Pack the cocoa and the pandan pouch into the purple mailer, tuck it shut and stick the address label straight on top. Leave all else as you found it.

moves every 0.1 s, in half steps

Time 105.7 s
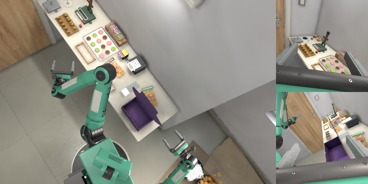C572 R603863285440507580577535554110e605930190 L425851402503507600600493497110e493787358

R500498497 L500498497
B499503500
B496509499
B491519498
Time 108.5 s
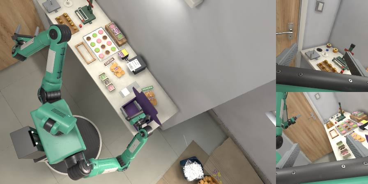C572 R533863335445507583580535549110e529929239 L362851462509508599599493491110e428787414

R507506474494504495460 L465472473488490508500
R515514451490508488460 L429446448475480515500
R520518434487512485460 L408426429468474520500e541506491
R523520428487512485465 L398420422466470523500e530512500
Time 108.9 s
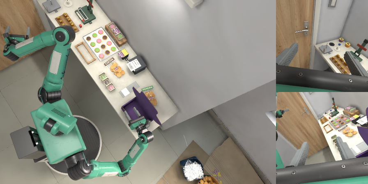C572 R536866325452517586585532541054e531928230 L348839451493526596600504506110e434788413

R523520431485512484500 L396416421463468523500e522518509
R523520434484512482500 L406414419461466524500e516524515
R523520431482512484500 L430408417463464523500e525528515
R524520430484512485500 L454408417466464523500e533536517
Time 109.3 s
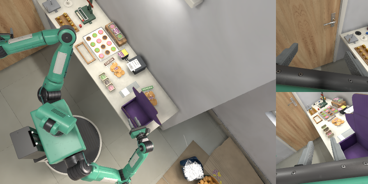C572 R541870311463533587592526530040e532925215 L331821434466547582593525525110e437791415

R525520428485512484500 L478404415467462521500e540544518
R524520430485512484500 L499402412468460520500e543550521
R523520431485512484500 L522398414468456520500
R523520431485512484500 L540398415470456518500
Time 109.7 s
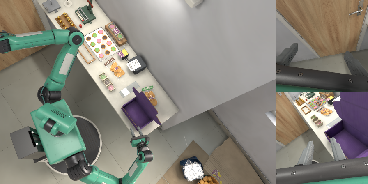C572 R547875296475546585597517519040e530921200 L333800416437555555578546542110e445801419

R524520430484512485500e483482438 L557394414472456518500
R524520430484512485500e482482443 L570394412472456518500e525550520
R523518431485512484500e479482443 L582398417474456517500e516548521
R523518431484512482500e475482442 L593402420477454517500e512544519
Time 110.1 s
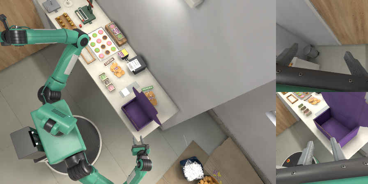C572 R552879281489557581599507508040e526918187 L349778399418553521555564553110e451810422

R521516435485512484500 L600414427478452518500e508546521
R517514443487510488500 L606426432481450518500e502548524
R509508467493506493500 L609444443484450518500e494554527
R502502489 L613460452485450519500e490562532
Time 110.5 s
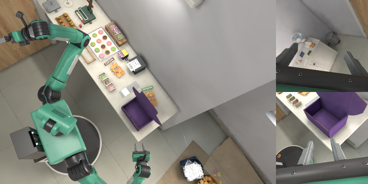C572 R555882272499564577600500502040e521915178 L372763385410542485525577559110e452819427

L615482464488450519500e483572536
L619496471490448520500e475580539
L617514480492448520500e463584540
L618526487497448521500e453586539
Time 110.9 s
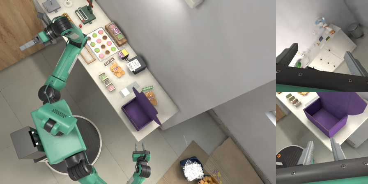C572 R555882272498564577600500502040e521915178 L398764379417526450491582557110e447835434

L619542495499450521500e449588535
L623556502501450523500e442586531
L623568508502450524500e430586528
Re502500504 L622578515504450525500e425580523
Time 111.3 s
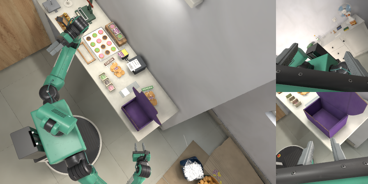C572 R555882272498564577600500502040e521915177 L425776380436513424457576549110e435853441

L621588522505452524500e426572516
L623596526507452525500e425562510
L619600528508452524500e429550506
L616604531510452525500e432542503
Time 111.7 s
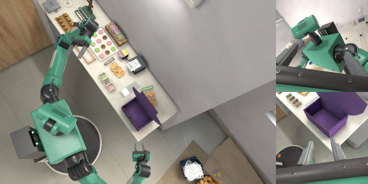C572 R555882272498564577600500502040e520915178 L451797386464507407430563532110e419867444

L612606535510454525500e436532501
L612612538511454526500e441522500
L608614542511454526500
L601614544511454526500
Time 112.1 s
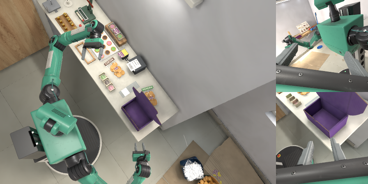C572 R555882272498564577600500502040e521915178 L475821395494510401411546510110e406872444

L595620547512452528500
L587620550514454526500
L579624556515454528500e465498497
L569628561515454528500
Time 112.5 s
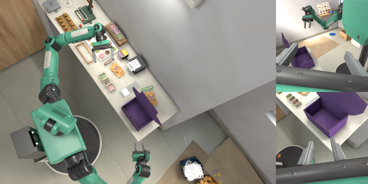C572 R555882272498564577600500502040e521915178 L493848407523521405405527482110e398875443

L555632567517456529500
L543636572520458529500
L527638577521458530500
L513642583521460530500
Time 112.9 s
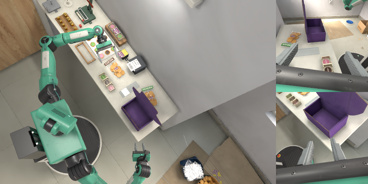C572 R555882272498564577600500502040e521915178 L501877423544541420411510456110e390874442

L505638583521462530500
L502636583522462529500
L502626575519466526500
L498606564515472522500e500502500
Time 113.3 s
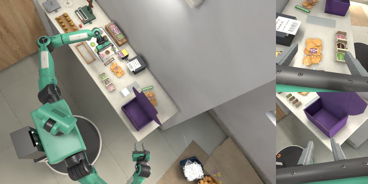C572 R555882272498564577600500502040e521915178 L501906440552560439423501436110e386874441

L499562537511482515500
L499518513
L499498499
hold
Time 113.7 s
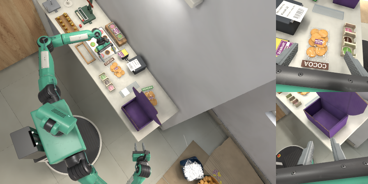C572 R555882272498564577600500502040e521915178 L501911443552564444427499432110e386874441

hold
hold
hold
R498498496 L498496496
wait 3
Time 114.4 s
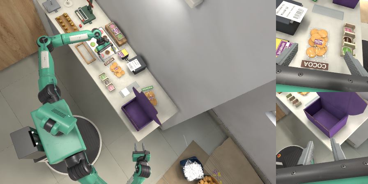C572 R555882272498564577600500502040e521915178 L501911443552564444427500432110e386874441

L512516487
L526536475
L540554463
L544562459501498499500
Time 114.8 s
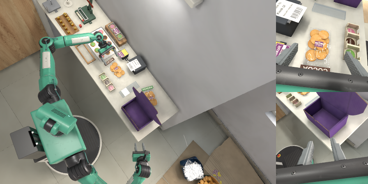C572 R555882272498564577600500502040e521915178 L506918439552564444427499432110e389878441

L541568462
L531566469
L519562479
L508552491
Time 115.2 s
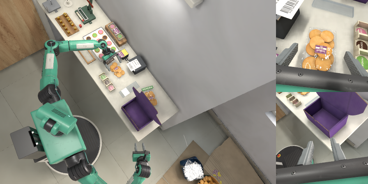C572 R555882272498564577600500502040e521915178 L513932433552564444427500431110e395886440

L499530499
hold
hold
hold
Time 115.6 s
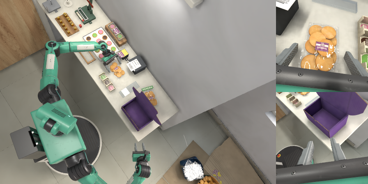C572 R555882272498564577600500502040e521915178 L513936433553564445427500431110e395887439

hold
L500502500
L500506500
L500508497
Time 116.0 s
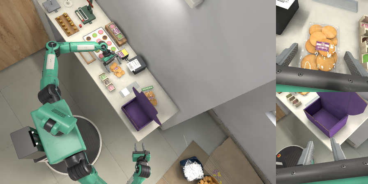C572 R555882272498564577600500502040e521915178 L514937433553565445427500431110e396888439

L499506499
L499506499
L499508499
L499508499
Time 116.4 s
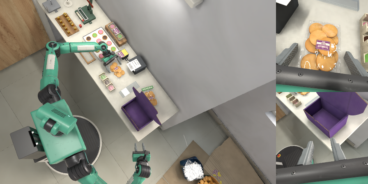C572 R555882272498564577600500502040e521915178 L514939433553564445427500431110e396888439

L499508499
L499498499
hold
hold
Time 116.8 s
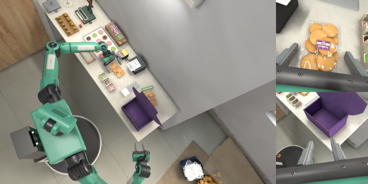C572 R555882272498564577600500502040e521915178 L514939433553564445427500431110e396889439

hold
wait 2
L499496499499500499460
L499494499499500499460
L499494499500500500460
